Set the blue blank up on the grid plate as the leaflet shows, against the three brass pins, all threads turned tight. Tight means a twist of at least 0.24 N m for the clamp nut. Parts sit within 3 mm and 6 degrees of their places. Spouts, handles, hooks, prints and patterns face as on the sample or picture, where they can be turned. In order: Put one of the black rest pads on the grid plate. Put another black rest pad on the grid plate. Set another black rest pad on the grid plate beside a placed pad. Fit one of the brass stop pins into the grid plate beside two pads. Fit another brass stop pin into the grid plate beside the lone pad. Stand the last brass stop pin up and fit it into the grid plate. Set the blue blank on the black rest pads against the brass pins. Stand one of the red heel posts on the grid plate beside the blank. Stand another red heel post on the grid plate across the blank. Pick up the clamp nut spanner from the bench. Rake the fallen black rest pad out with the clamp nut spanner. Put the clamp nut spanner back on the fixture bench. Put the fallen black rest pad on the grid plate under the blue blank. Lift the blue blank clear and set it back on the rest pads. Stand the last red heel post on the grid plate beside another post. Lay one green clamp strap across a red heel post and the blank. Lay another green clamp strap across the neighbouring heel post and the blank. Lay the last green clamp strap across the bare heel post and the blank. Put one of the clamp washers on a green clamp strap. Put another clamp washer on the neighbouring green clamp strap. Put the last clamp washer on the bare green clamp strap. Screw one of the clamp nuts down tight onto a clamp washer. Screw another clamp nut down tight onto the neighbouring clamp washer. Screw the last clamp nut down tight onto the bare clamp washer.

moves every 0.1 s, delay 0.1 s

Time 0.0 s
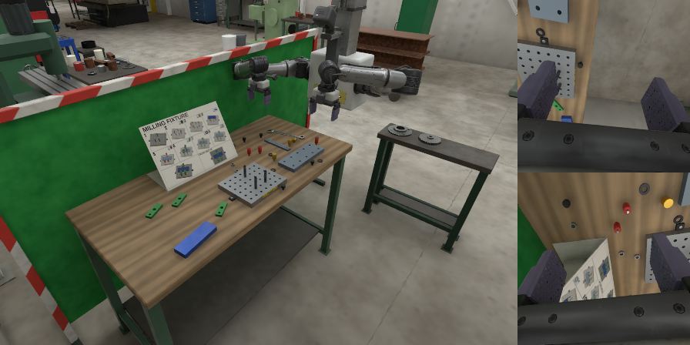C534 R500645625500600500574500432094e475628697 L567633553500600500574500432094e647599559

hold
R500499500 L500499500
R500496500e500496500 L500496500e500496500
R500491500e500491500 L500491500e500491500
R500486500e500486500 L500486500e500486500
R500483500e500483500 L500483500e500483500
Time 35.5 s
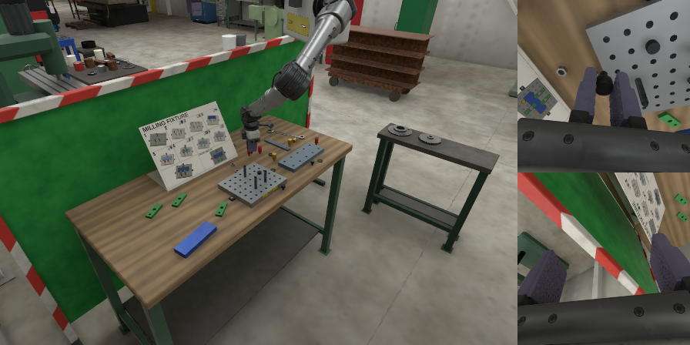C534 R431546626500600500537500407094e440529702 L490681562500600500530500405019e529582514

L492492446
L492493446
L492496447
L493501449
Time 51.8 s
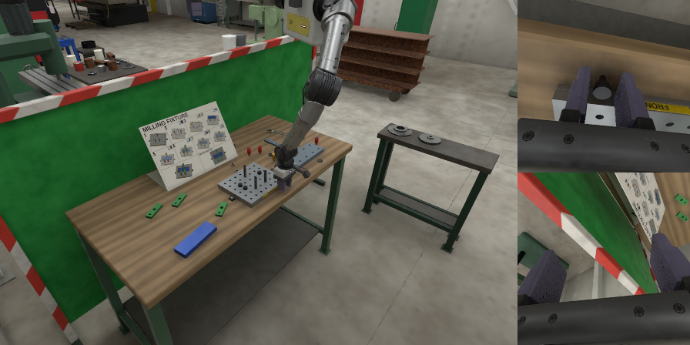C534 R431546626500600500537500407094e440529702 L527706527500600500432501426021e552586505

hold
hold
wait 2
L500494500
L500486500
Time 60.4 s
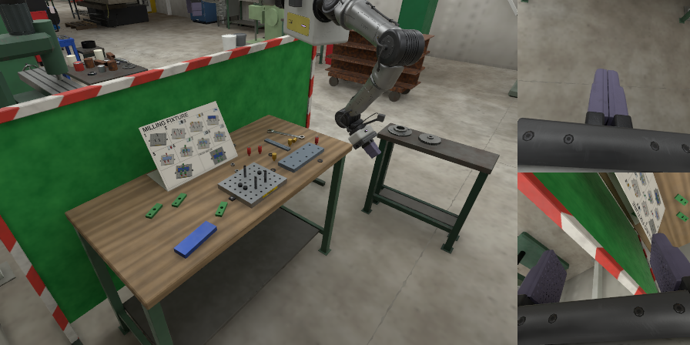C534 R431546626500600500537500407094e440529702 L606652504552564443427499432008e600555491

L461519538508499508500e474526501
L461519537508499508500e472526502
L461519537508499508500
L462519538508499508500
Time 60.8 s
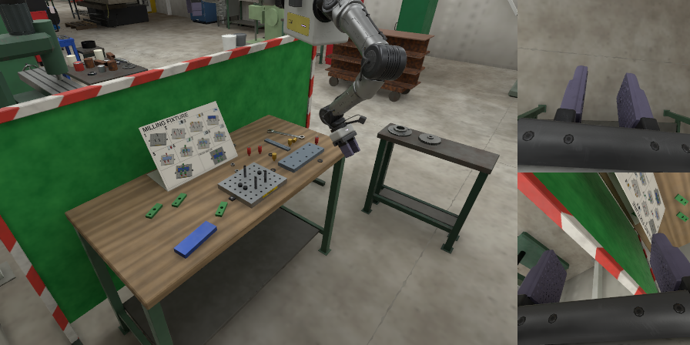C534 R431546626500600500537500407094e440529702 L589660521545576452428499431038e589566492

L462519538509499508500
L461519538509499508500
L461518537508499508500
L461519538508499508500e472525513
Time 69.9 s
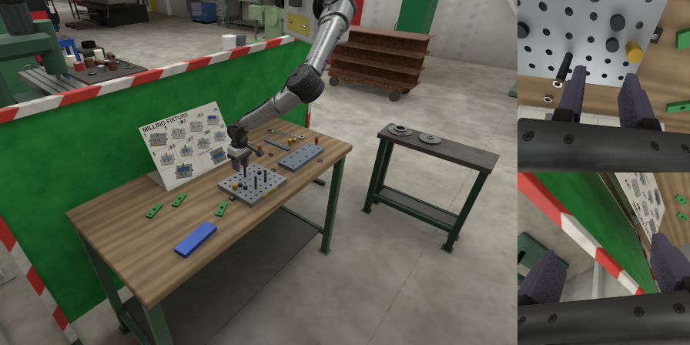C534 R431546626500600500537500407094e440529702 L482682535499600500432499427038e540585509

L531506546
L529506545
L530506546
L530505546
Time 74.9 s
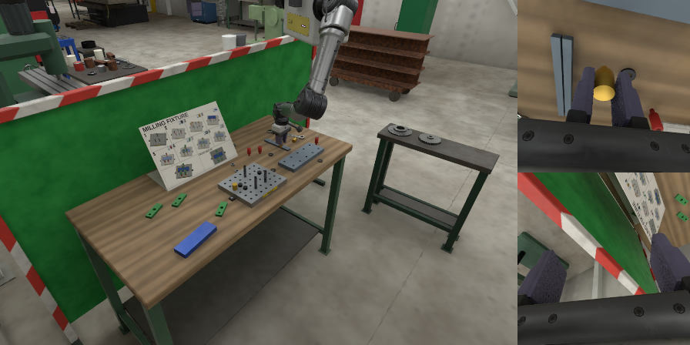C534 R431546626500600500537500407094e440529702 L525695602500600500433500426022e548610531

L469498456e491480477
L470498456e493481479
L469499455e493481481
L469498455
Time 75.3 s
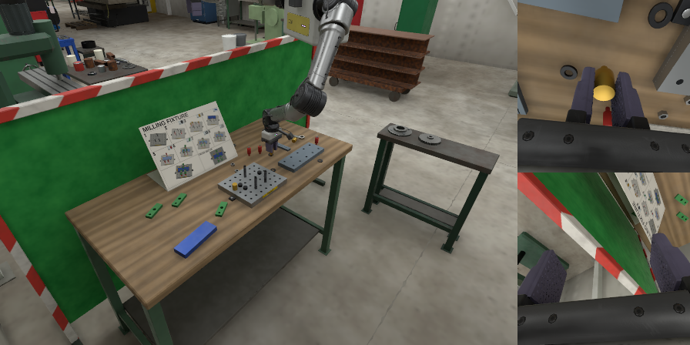C534 R431546626500600500537500407094e440529702 L511694582500600500433500426022e544601522

L469498456
L471499457
L474499462
L480501470
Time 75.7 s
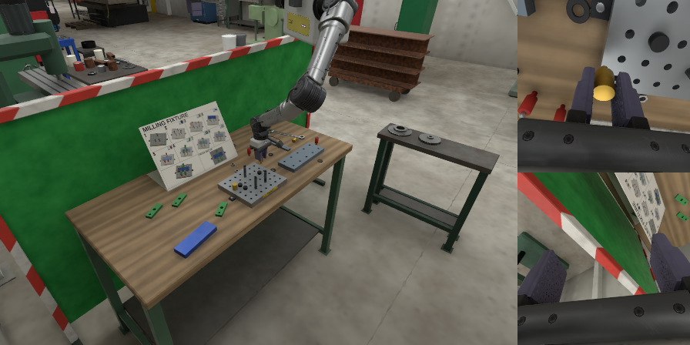C534 R431546626500600500537500407094e440529702 L498694563500600500433500426022e542595517

L488505482
L495508493
L498506499
hold
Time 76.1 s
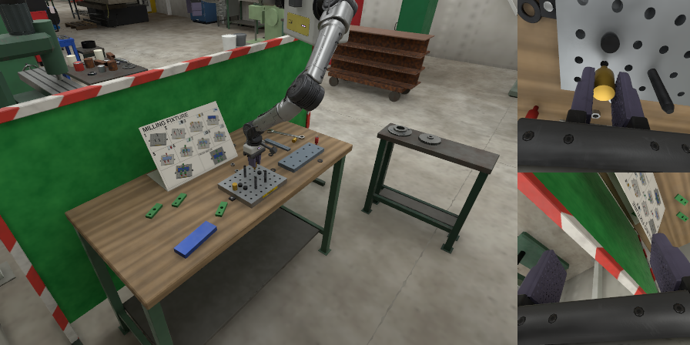C534 R431546626500600500537500407094e440529702 L494696557500600500433500426022e540595518

hold
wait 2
L501501500
L501502500
L500504500
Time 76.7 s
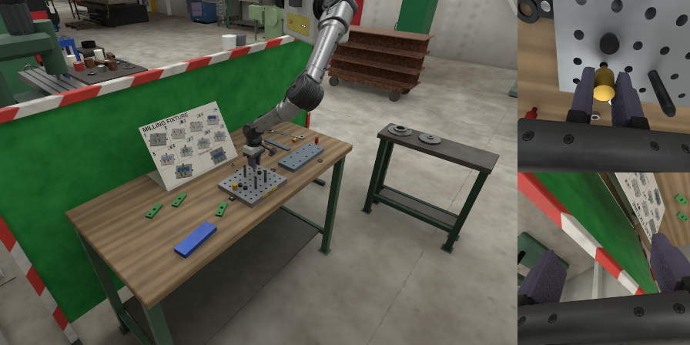C534 R431546626500600500537500407094e440529702 L494696556500600500433500426022e540595518

L500505500
L500505501
L500504501
L500504500
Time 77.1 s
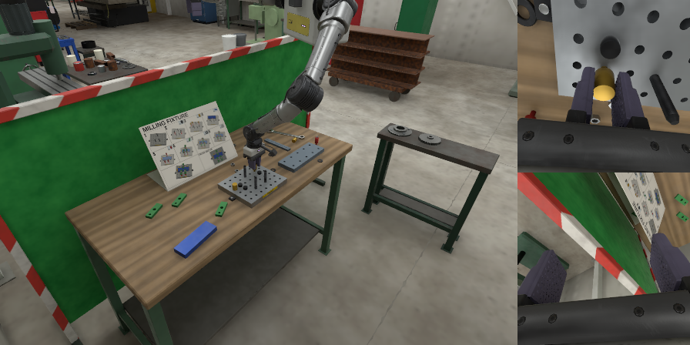C534 R431546626500600500537500407094e440529702 L494698557500600500433500426022e540597519

L500504500
L500505500
L500505500500500500510
L500503500500500500508
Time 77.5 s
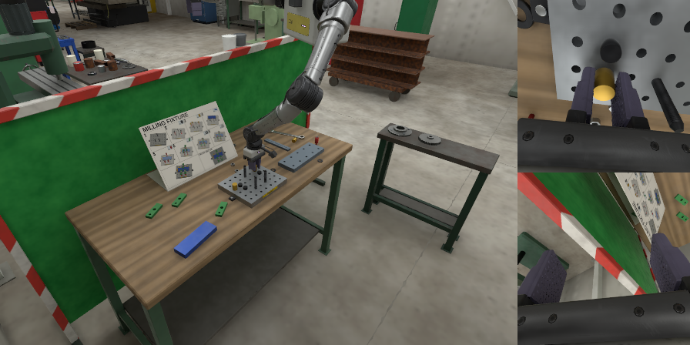C534 R431546626500600500537500407094e440529702 L494701557500600500433500426022e540598521

L500501500
hold
hold
hold
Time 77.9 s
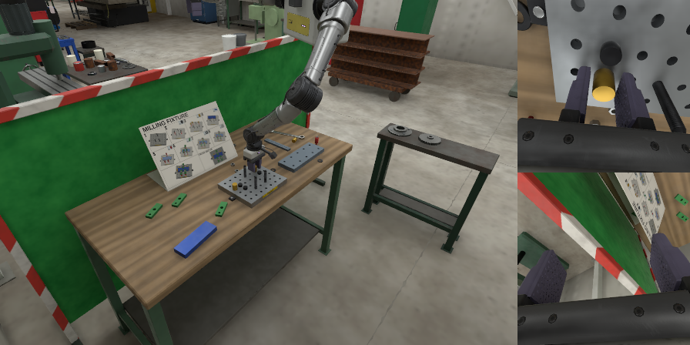C534 R431546626500600500537500407094e440529702 L494701557500600500433500426030e540598521

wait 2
L500494500e498495496
L500487500e499491491
L501479501e501489488
L505475506500498499508
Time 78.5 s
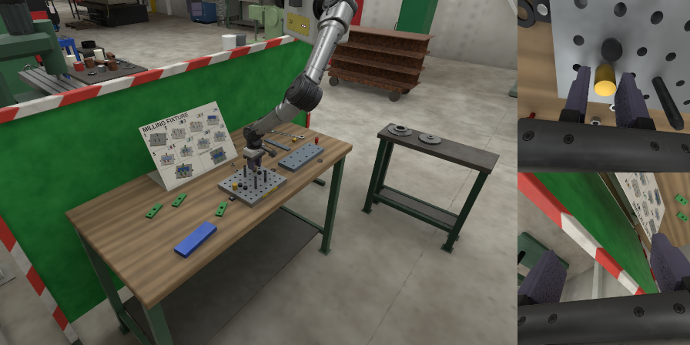C534 R431546626500600500537500407094e440529702 L494697557500600500433500426030e540595518

L513480517501491494500
L521489528503482488500
L528497539503476484500
L531502543503474483500
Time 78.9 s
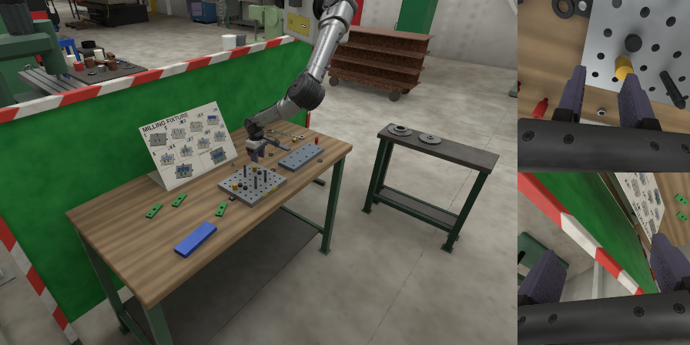C534 R431546626500600500537500407094e440529702 L500690566511599504448509415038e541596518

L533505545503474483500e503518518
L533505545504474483500
L532504545504473482500
L532504545503473482500
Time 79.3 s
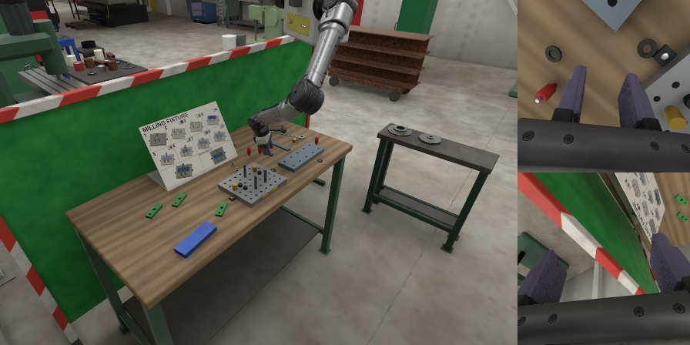C534 R431546626500600500537500407094e440529702 L514692585532593517489522403038e544605526

L532503546503474483500
L531503546503474483500
L531503546503473483500e518518519
L530503546504473483500e520517518
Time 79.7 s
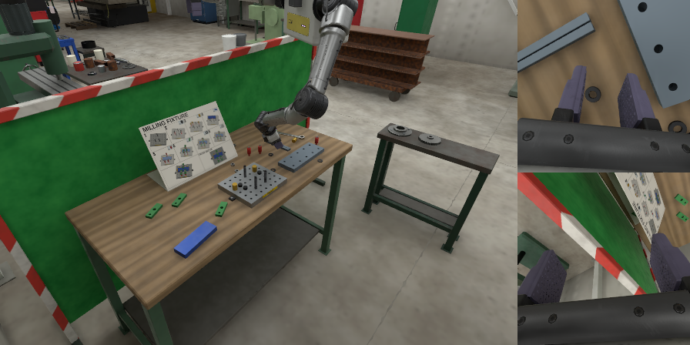C534 R431546626500600500537500407094e440529702 L528693605545581537534523409038e551613535

L530503546504473483500
L530503546503473483500
L529503545503474483500
L527503543503475484500
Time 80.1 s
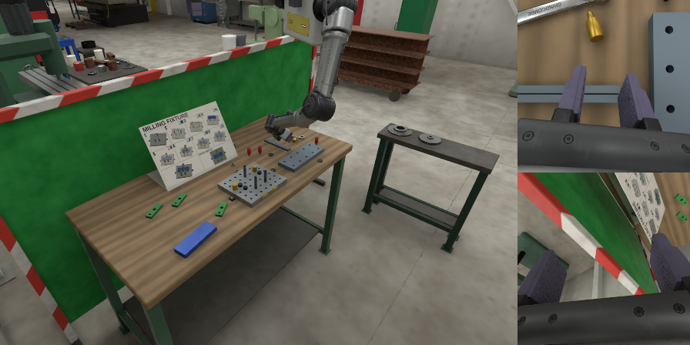C534 R431546626500600500537500407094e440529702 L541695625545567559572512431038e563620544

L521504535503479487500
L516504525502485491500
L508506514501492495500
L503509505
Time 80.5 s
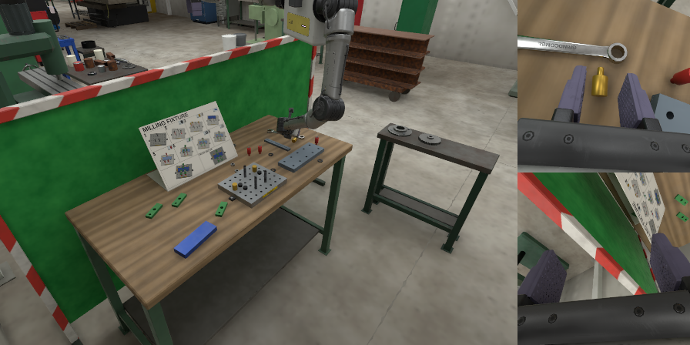C534 R431546626500600500537500407094e440529702 L550696639538558573589500454038e571624551

hold
hold
L500500500
hold
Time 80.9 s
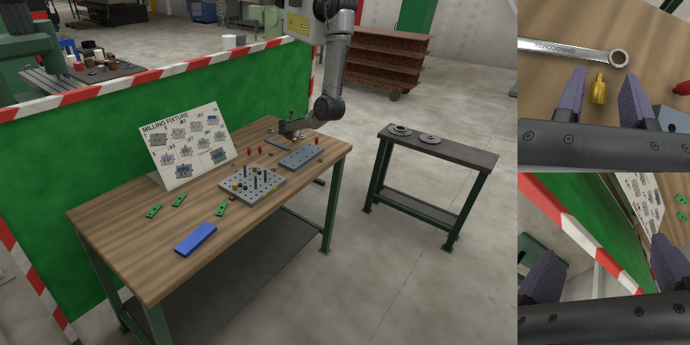C534 R431546626500600500537500407094e440529702 L550698639537557573589500455038e571624552

L500501500500499500500
L499504500500497501500
L499509500500496501500
L500513500500497500500
L500514500
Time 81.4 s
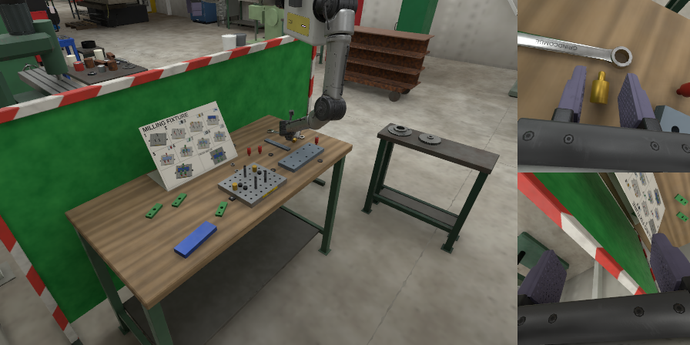C534 R431546626500600500537500407094e440529702 L550701639534557575591500458038e573625554

L500513500
L500511500
L500506500
hold
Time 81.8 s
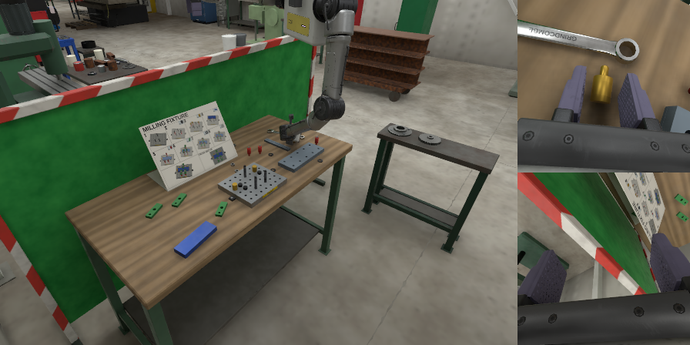C534 R431546626500600500537500407094e440529702 L550706640534557575591500459038e572625557

hold
L500500500500500500462
hold
L500501500
hold
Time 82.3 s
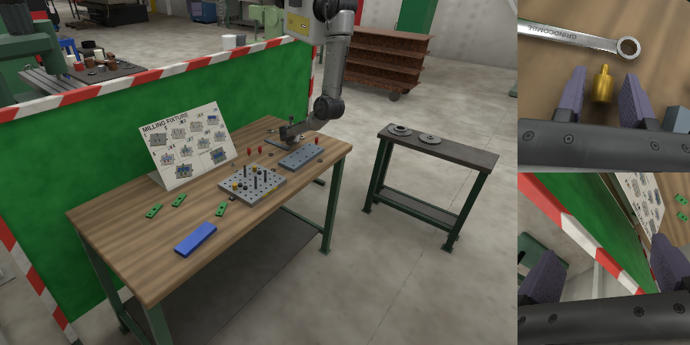C534 R431546626500600500537500407094e440529702 L550706639534557575591500459036e572625557

hold
hold
hold
hold
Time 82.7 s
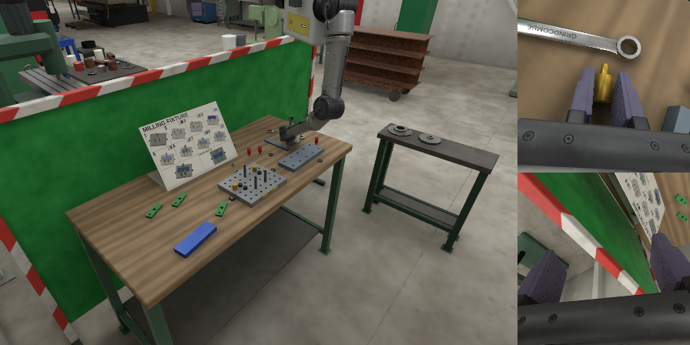C534 R431546626500600500537500407094e440529702 L550707639534557575591500459022e572626557

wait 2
L500494500
L500488500499500501500e498496489
L499485501493500503500e496495484
L498486502486500506500e494495484
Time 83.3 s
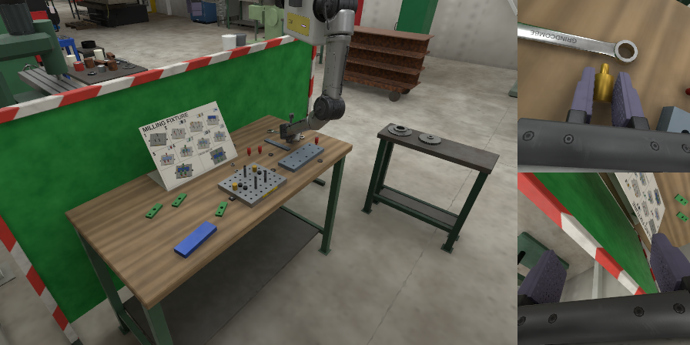C534 R431546626500600500537500407094e440529702 L550703639532561572591500459022e571624553

L499491502480500509500e493497490
L499497500476500511500
L498501499472500512500
L497502499468500514500
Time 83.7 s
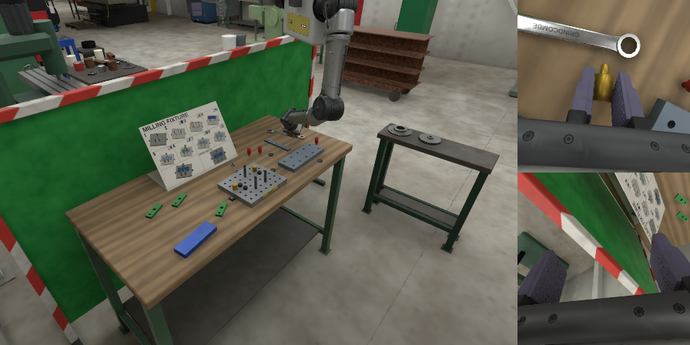C534 R431546626500600500537500407094e440529702 L549701639521586546591500458022e571624552

L496502499466500516500
L496502498465500517500
L496502498464499516500e499507543
L496501498464499516500e494506547
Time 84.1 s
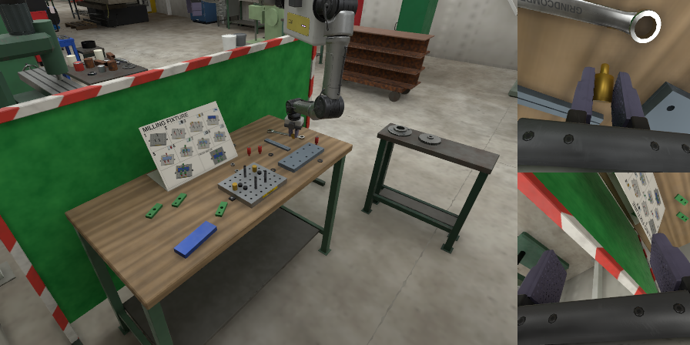C534 R431546626500600500537500407094e440529702 L548701639498600497591500459022e573627567

L496500498464500516500e494503550
L498500497465500515500e496501553
L498501499472500512500
L499505500485500506500
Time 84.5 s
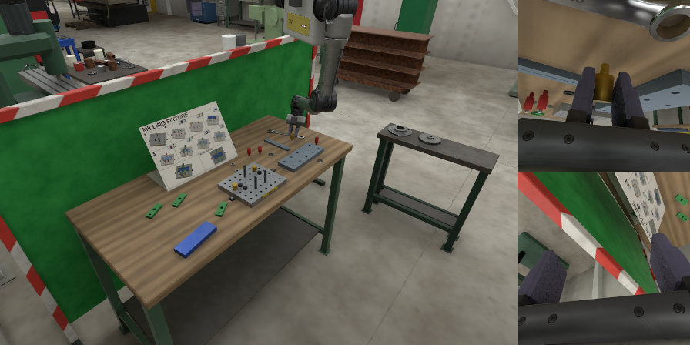C534 R431546626500600500537500407094e440529702 L546702638477585452591501459022e571628588

L501507501495500501500
hold
L500501500
hold
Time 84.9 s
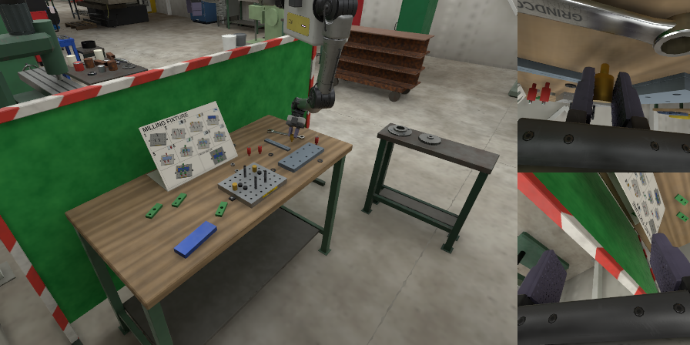C534 R431546626500600500537500407094e440529702 L546703639476582448591500459022e571628591

hold
L500501500
L500502500499500500500
L500503500
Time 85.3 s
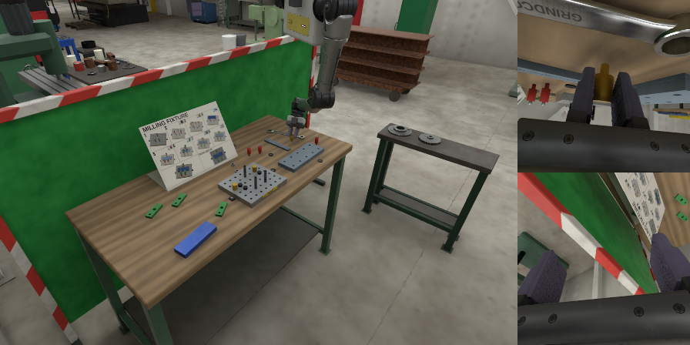C534 R431546626500600500537500407094e440529702 L546704638476582448591500459022e571627592

L500503501
L500502500
L500501500
L500501500
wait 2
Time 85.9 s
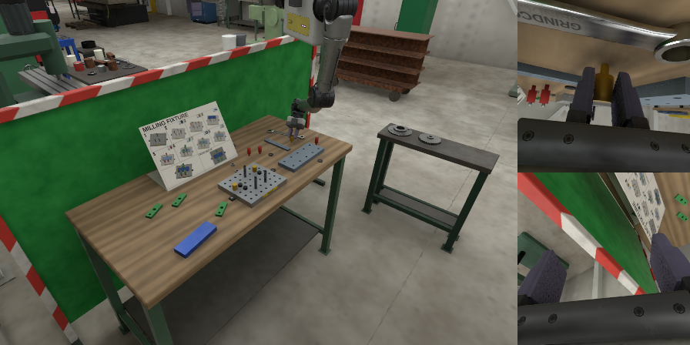C534 R431546626500600500537500407094e440529702 L546705638476582448591500459022e571627593

L500500500
hold
hold
hold
L500500500500500500512
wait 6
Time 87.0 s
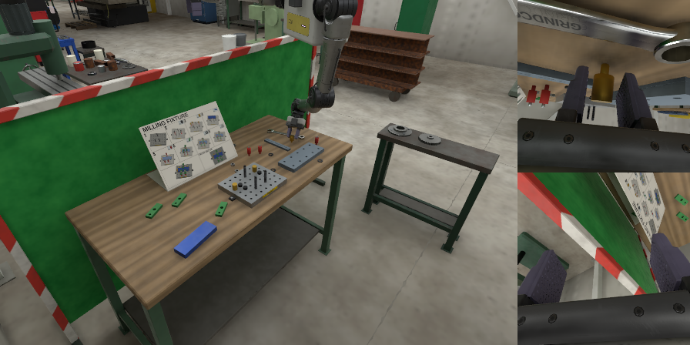C534 R431546626500600500537500407094e440529702 L546705638476582447591500459034e571627593

hold
L501496502
L501491503500500500504
L502487503
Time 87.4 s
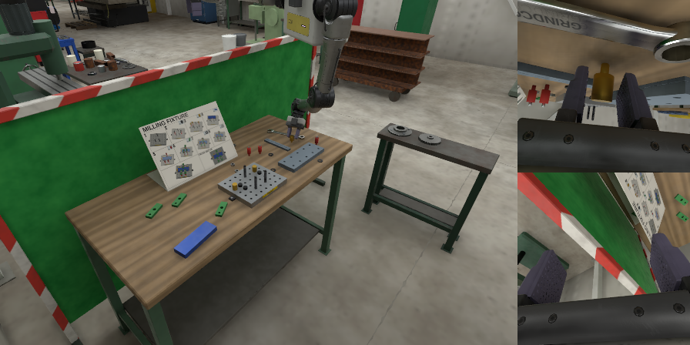C534 R431546626500600500537500407094e440529702 L546704639476582448591500459034e571627592

L501486501502500499500
L501489500507500497500
L500494499512500494500
L499496499515500493500
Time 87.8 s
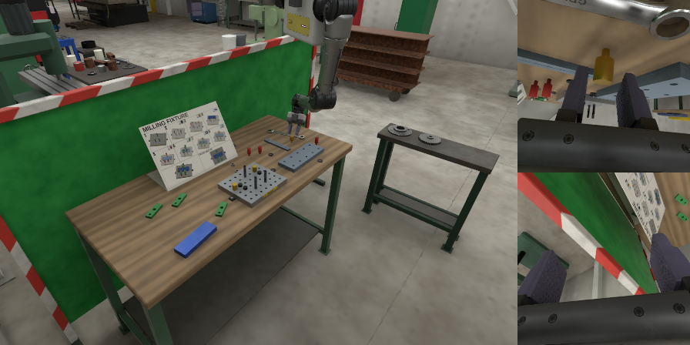C534 R431546626500600500537500407094e440529702 L547699640479586454591500459035e572628586

L498496499515500493500
L499496497515500493500e499500473
L499497497515500493500e499499473
L498497496515500493500
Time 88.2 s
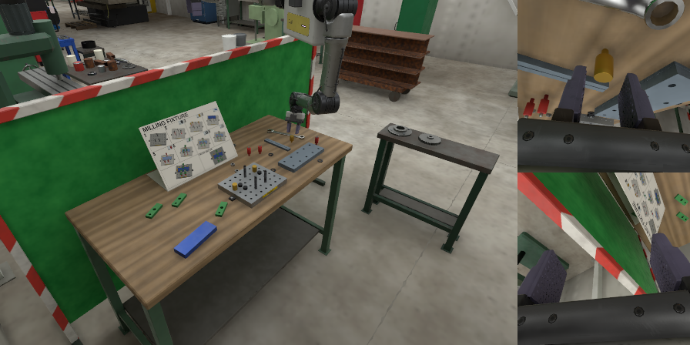C534 R431546626500600500537500407094e440529702 L546697639489596475591499459038e573628574

L498496497515500494500
L499496497514500494500
L499497497511500495500
L499499499507500497500
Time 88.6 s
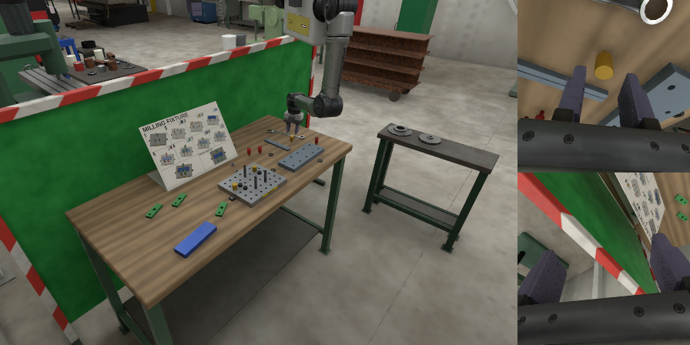C534 R431546626500600500537500407094e440529702 L546695637498600496591500459038e574627565

hold
L500500500
hold
hold
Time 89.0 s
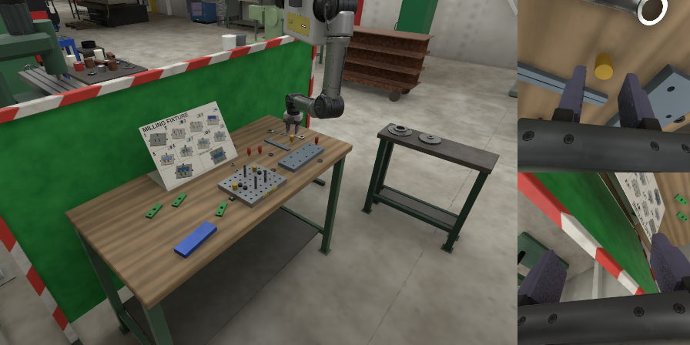C534 R431546626500600500537500407094e440529702 L545695637500600500591500458038e574627564

L500503500500505500500
L500506500500511500500e490499498
L500508500500515500500e486499498
L500509500500517500500e487499499
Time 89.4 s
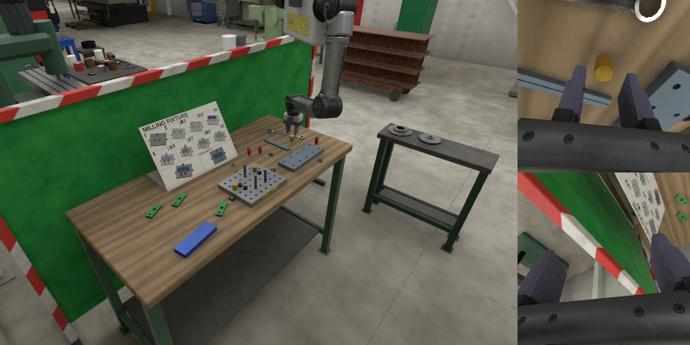C534 R431546626500600500537500407094e440529702 L545697637500600500584500446038e570627563

L500511500500515500500e489499501
L500512500500511500500
L499511500500506500500
L500510500
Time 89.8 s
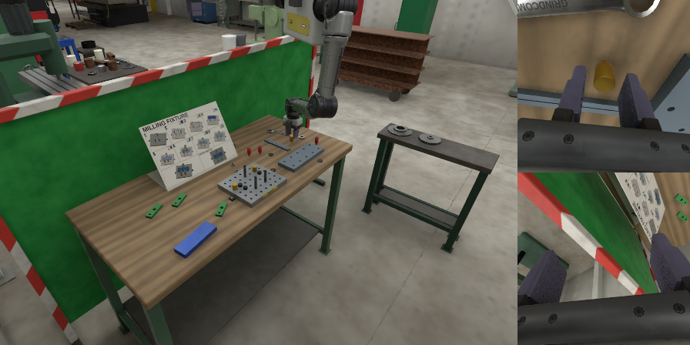C534 R431546626500600500537500407094e440529702 L545702637500600500574500433038e567626564

hold
L500502500
hold
L500500500500500500462
hold
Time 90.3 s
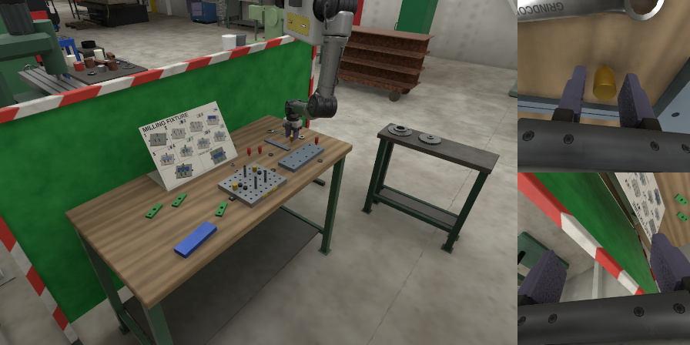C534 R431546626500600500537500407094e440529702 L545704637500600500574500433038e567627565

hold
hold
hold
hold
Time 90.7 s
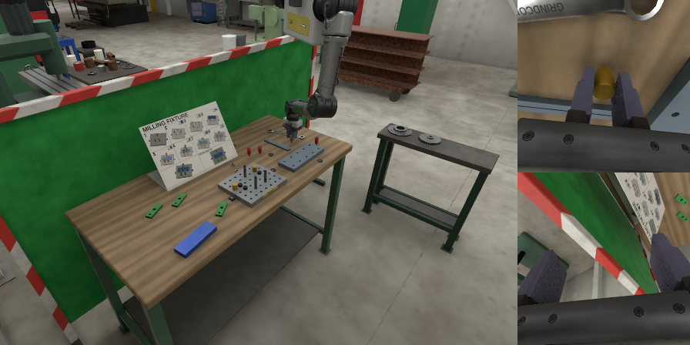C534 R431546626500600500537500407094e440529702 L545704637500600500574500433022e567627565

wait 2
L500495500
L500489499
L499481497
L497474492e498497485
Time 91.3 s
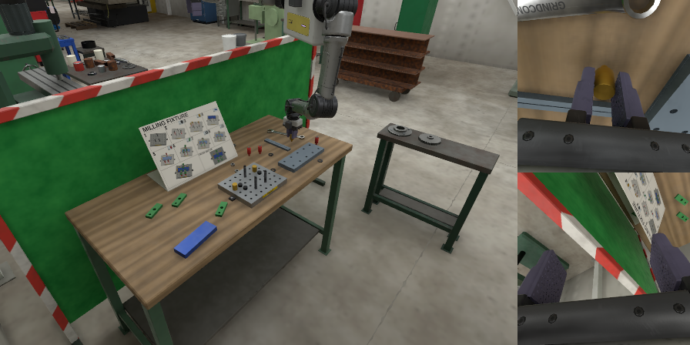C534 R431546626500600500537500407094e440529702 L545700637500600500574500433022e567626563

L494474484e496495478
L492479477e496494475
L493485480
L495491487
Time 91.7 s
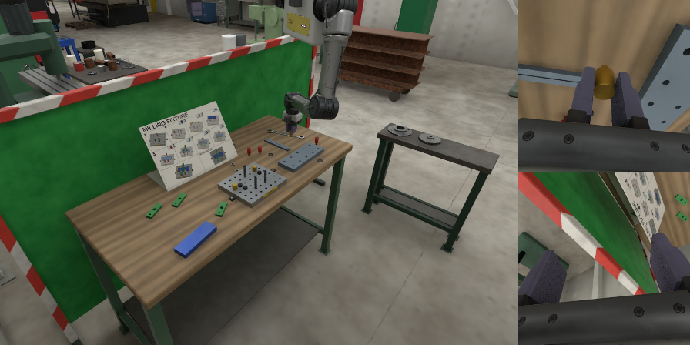C534 R431546626500600500537500407094e440529702 L543690629500600500574500433022e566624553

L497496494
hold
hold
hold
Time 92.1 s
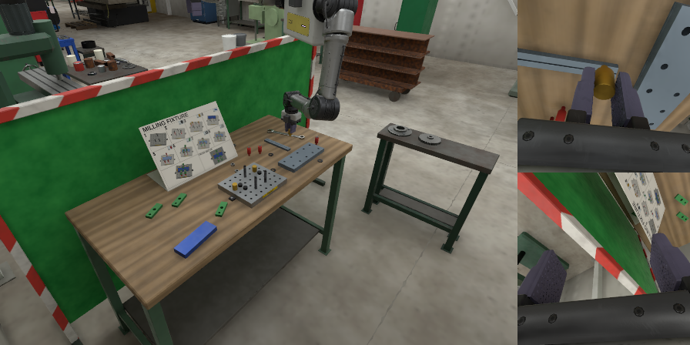C534 R431546626500600500537500407094e440529702 L542689627500600500574500433022e566623552

B502501500
B509504500
B519509500
B529515500
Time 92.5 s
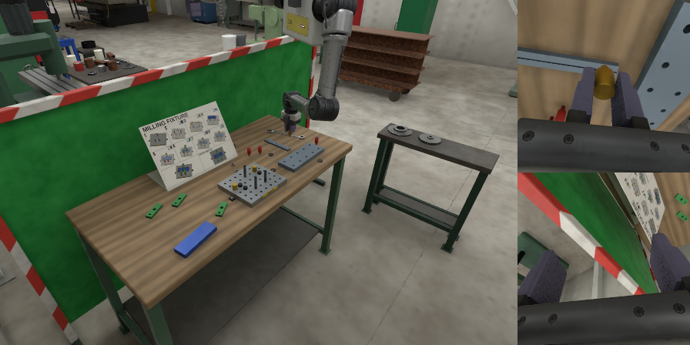C534 R428546623500600500537500407094e437529699 L539689625500600500574500433022e563624549

B538519500
B545522500
B551525501
B556527501
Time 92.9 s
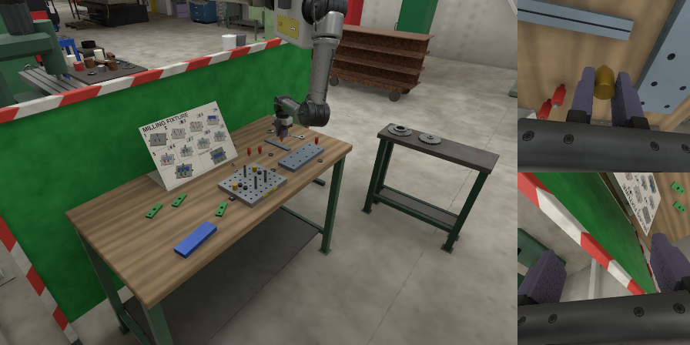C534 R414546607500600500537500407094e423529683 L525689609500600500574500433022e549624533

B559529500
B560530500
B560529500
B558528500
